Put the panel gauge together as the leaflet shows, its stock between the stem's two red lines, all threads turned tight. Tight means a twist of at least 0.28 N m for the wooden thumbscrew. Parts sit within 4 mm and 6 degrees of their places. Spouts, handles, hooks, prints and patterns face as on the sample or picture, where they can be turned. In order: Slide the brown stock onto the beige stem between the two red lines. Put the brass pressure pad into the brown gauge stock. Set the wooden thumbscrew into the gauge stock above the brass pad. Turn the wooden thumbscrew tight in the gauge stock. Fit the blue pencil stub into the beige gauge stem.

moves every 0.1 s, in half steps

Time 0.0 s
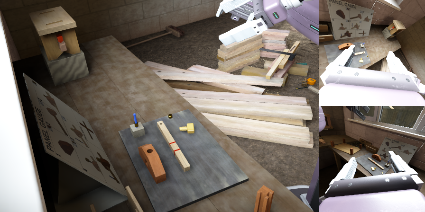C536 R557592495456507411415465540094e582519549 L532563413421549537517459590094e597468391

R502498498 L502500498
B500499505
B501496519
L500498498 B501493537
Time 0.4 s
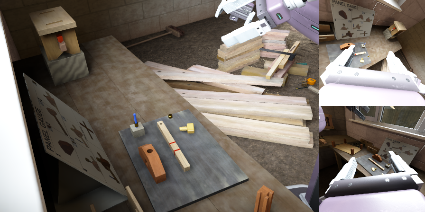C536 R555592493459507409414465537094e580519549 L534563410420549534514459590094e598468391

B502490553
R498500500 B502488562
B502487563
B502489558
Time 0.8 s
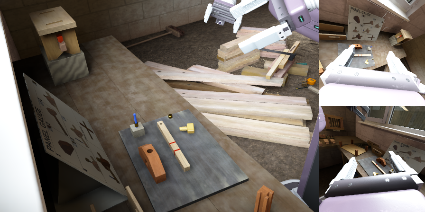C536 R545592485475507403408466521094e561519544 L538563400415549520498460591094e605468392

B502491547
B501495530
hold
hold
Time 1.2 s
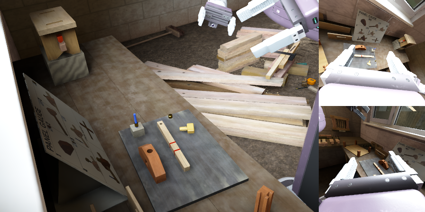C536 R541592481483507402407466514094e551519540 L541563395414549513491460591094e609468392

hold
hold
hold
hold
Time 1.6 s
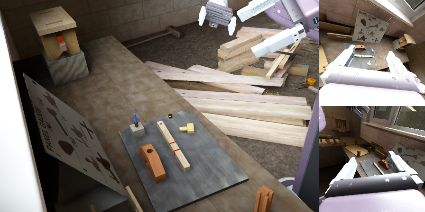C536 R542592481482507402407466514094e551519540 L541563395414549513491460591094e609468392

hold
hold
hold
R502504499e500506500 L502506499e500506500
R502520499e500520500 L502520499e500520500
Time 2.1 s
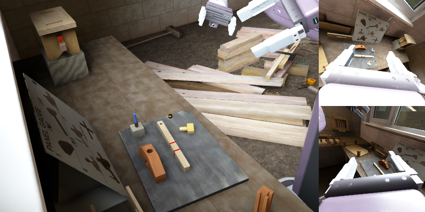C536 R542592481482507402407466514094e551519540 L541564395414549513491460591094e609469392

R500536498e500538500 L500536498e498536500
R500548498e498548500 L500548498e494546499
R500552498e498554501 L500552498e490552498
R500550498e500552502 L500552498e494550499
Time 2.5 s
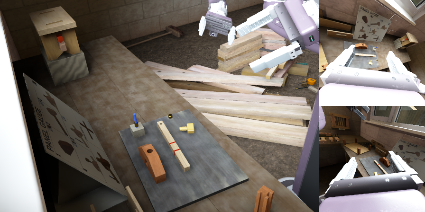C536 R542602481482507402407466514094e551529540 L541573395414549514491459591094e608478392

R500542498e500544500 L502544499e504546501
R502528499e503530497 L502528499e517534506
L503512497
hold
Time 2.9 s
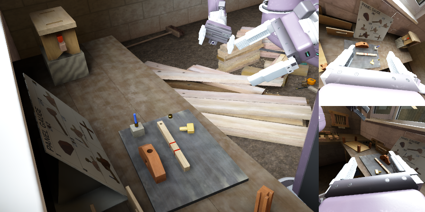C536 R542608481482507402407466514094e551536540 L541580395414549513491460591094e609485392

hold
R500502498 L500500498
hold
R500500498501500502500 L502500499502500499500
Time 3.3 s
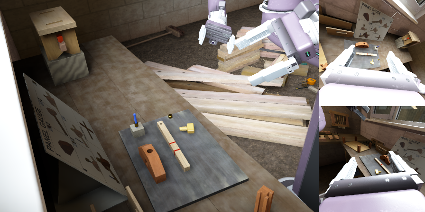C536 R542608481482507402407466514094e551536540 L541580395414549514491460591094e609485392

R501500496505498514500 L500506498512498494500
R499500494512496529500 L496516499524494487500
R492504490520492554500 L482538500542488477500
R485508484525486576500 L467564500559482467500
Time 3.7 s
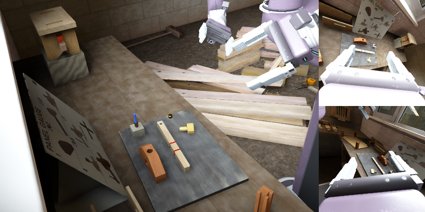C536 R541609480483511402417445508094e550534538 L539584395418554519483446582094e604486390

R477512476529482587500 L455584498567476458500e403546457
R470514470530478591500 L449596496569474452500e400560454
R468514468530476593500 L449600498563472451500e399570456
R468514468530474593500 L451598499559470450460e400576460
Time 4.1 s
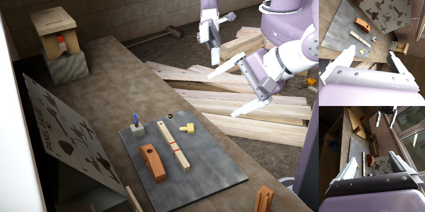C536 R535612475488522403468407483094e545531529 L529603396434566535449426544094e583498380

R467516468528470593500 L451598499554468447460
R465516467528468591500 L453598499550468446460
R463516465526464590500 L453594499543468446500
R461516464524462590500 L455590500539468446500
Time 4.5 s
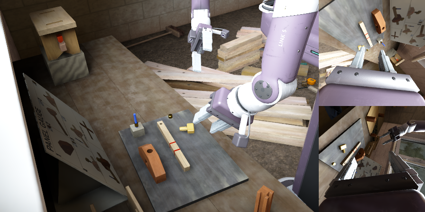C536 R527616468492534406537414466094e540528518 L518624396453573549417444504042e565515374

R462516462522460589500 L459586501533470446500
R462516462523458587500 L463582502530470450500
R462516462523454587500 L466576504526470451500
R462516462521450585500 L471568508521474456500
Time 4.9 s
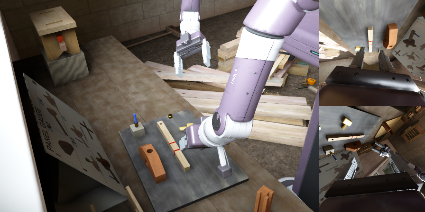C536 R519620460496545411589461477094e537527507 L510642397471576558405482476042e554535372

R460516462519448585500 L481552510514482468500
R460516462518446582462e499508451 L490534508507490481500e493534504
R459516464516444582500 L497514505502494492500e493520503
R459516464516442580500 Le500510500
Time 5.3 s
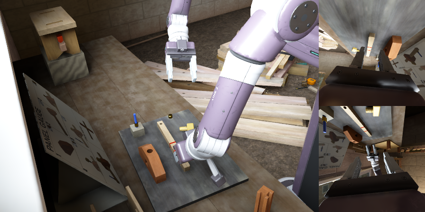C536 R510624452501555416597521515056e536528496 L507650398479577561406501467042e551545373

R458518461515440577500 L502498500
R458516461515436577500
R458518461513434575500
R460518462512432573500
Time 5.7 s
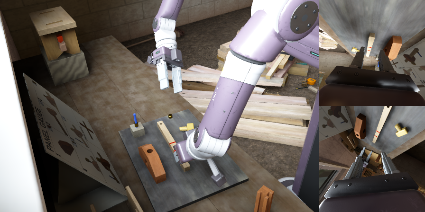C536 R501628444505565424555562556056e534532488 L507650398479577560406500466042e551545373

R459518464510430570500
R459518464508428570500
R459518464509426568500
R461520464507424565500
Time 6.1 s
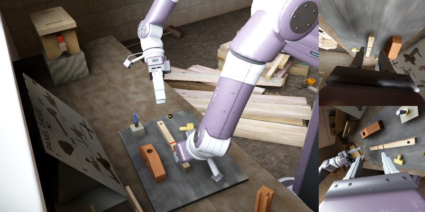C536 R492632436510573432485568571056e531537480 L507650398479577560406500466042e551545373

R461520464506422561500
R461520466505420559500
R463520467505418559500
R465520467503416556500
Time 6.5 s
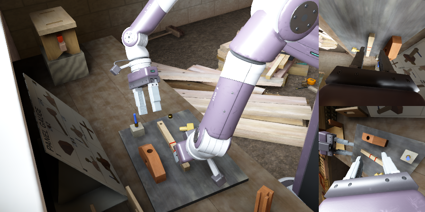C536 R483637428514580442423546545056e527546473 L507650398479577560406500466042e551545373

R468522468502414552500
R470524470501414549500
R475526474500416545500
R480524479499424539500
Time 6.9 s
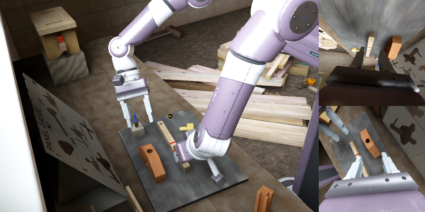C536 R476642422518586453402513487056e524558466 L507650398479577560406500466042e551545373

R490522483500446527500e488540481 Le498504500
R496518491498470516500
R501510496499488506500
R502502500500496502500
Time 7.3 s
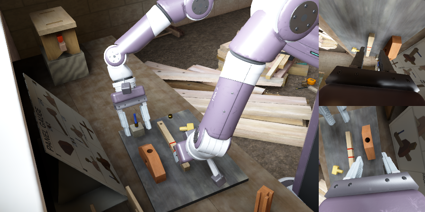C536 R474646419519588457408500460056e522564464 L507650398479577560406500466042e551544373

R504498501
hold
hold
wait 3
R506496501 L504496501
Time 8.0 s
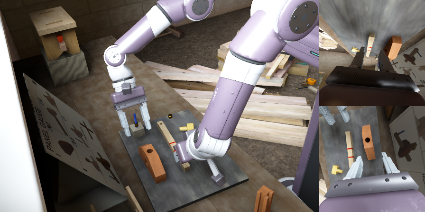C536 R474646419519588457408500460056e522564464 L507650398479577560406500466042e551545373

hold
R506496501
hold
hold
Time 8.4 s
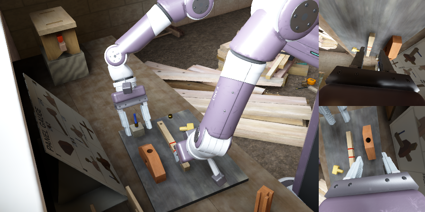C536 R475646419519588457408500460056e522563464 L507650398479577560406500466042e551544373

R505508497 L503510505
R510522492 L504524511
R515538487 L502538517
R518548486 L501546521501500502500
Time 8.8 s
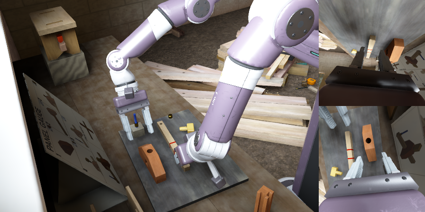C536 R476650418519588457408500460056e523567463 L507655400479577560406500467042e551548374

R516548485e499530487 L501546521e499532506
R511540486 L498540516
R509530490 L499534512
R508524494 L498526510
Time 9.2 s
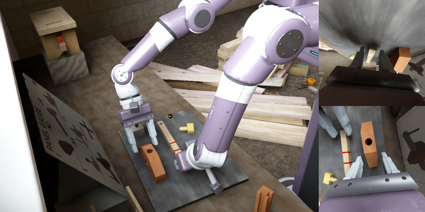C536 R478660415519588457408501460056e523573461 L507664404479576561406500467042e549557376

R505512495 L501512506
hold
hold
R504498501500500502460 L502498500500500500460
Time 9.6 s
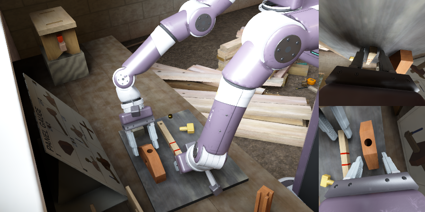C536 R478661414519588457408500460056e523575460 L507666404478576561406500467042e549559376

R502498500500500502460 L502498500500500500460
R502496500500500500465 L502498500500500500460
hold
hold
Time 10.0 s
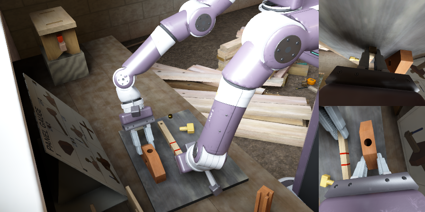C536 R478662414519588457408500460031e523575460 L507666404478576561406500467019e549559376

hold
L504484499
L513470497
L535458492500494500500
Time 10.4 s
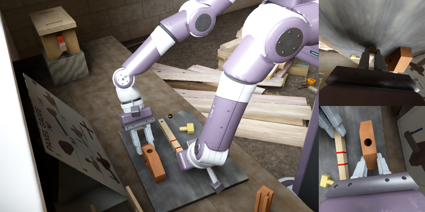C536 R478662414519588457408500460031e523575460 L508662404478576561406500466019e549556376

L559454485500484500500
L581458478500474500500
L597470473502470499500
L603484471502466499500
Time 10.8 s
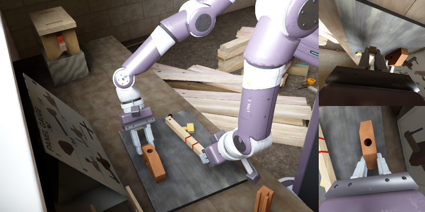C536 R478661414519588457408500460031e523575460 L522655399468576556413499451019e552542370

R504496501 L603494471502464499500
R510490502500502500500 L601502470500464498500
R518482504500508500500 L601506472500462498500
R537480509498524500500 L595512473500462500500
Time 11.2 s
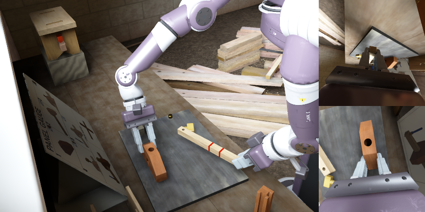C536 R480660414516588456407500464031e524571460 L545655392453576544432500427019e559543359

R558482514498542500500 L588516475500464500500
R580488519498560500500 L574522480500464500500
R591494523500572498500 L557528485500464500500
R588504527501574496500 L532526493500474500500
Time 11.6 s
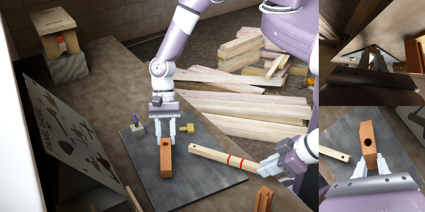C536 R497658418494588453400499510031e535552462 L559660388443576531453500412019e567554349

R578510526499568498500 L510520502500486500500
R555514521499552498500 L497512503500494500500
R532518514500534498500
R515512506500518498500e515508497 L500500502
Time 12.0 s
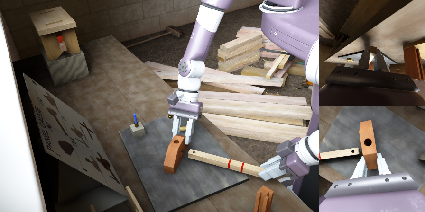C536 R507662422480589458409500542031e549550463 L559662388442577528457500410019e567558350

Re504504499
hold
hold
hold
L490496500
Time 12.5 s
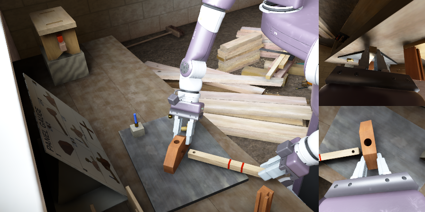C536 R507662422480589458410500544031e550551463 L559663388442577528457500410019e567558350

L478494499
L475494500
L479496503
L482498506
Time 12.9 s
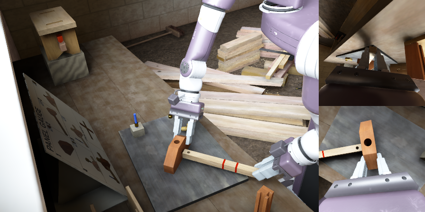C536 R507662422480589458410500544031e550551463 L554662388442577528457500410019e563556353

L484498508
L478498513
L469498517
L455498524
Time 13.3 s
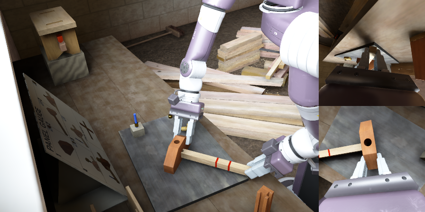C536 R507662422480589458410500544031e550551463 L549662390442577528457500410019e559555360

L446498528
L442496530
L442496530
L442496529
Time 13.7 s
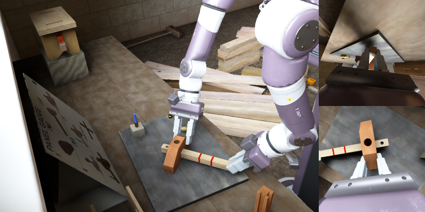C536 R507662422480589458410500544031e550551463 L537662396442577528457500410019e553551373

L442496529
L442496529
L444496528
L451496524
